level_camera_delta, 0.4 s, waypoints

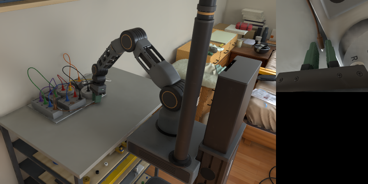R -219 746 1175, -14 99 -10, -62 0 78, 18. Base. Camera 772, 2 50 86, 100 -4 0

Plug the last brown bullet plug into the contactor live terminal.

R494511496500501500500 B500500499
